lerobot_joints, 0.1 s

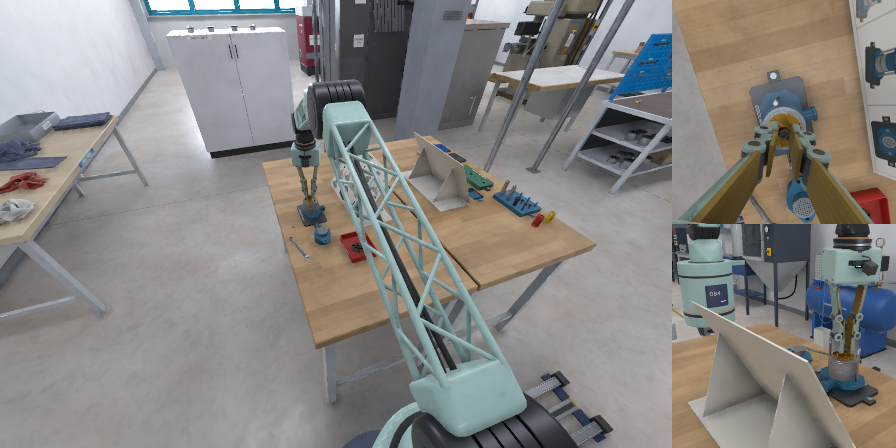R joints 3 67 50 0 62 -161, 1081 -48 137, -1 0 -100, -36 -93 1, 17. Torso joints 281. Camera 59 182 858, 70 -25 -66, -34 -94 0
{"j1.pos": 2.5, "j2.pos": 67.5, "j3.pos": 50.5, "j4.pos": -0.2, "j5.pos": 62.3, "j6.pos": -161.2, "grip.pos": 10, "t1.pos": 280.8}

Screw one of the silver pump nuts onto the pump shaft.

{"j1.pos": 2.5, "j2.pos": 67.5, "j3.pos": 50.5, "j4.pos": -0.3, "j5.pos": 62.3, "j6.pos": -166.1, "grip.pos": 10, "t1.pos": 280.8}
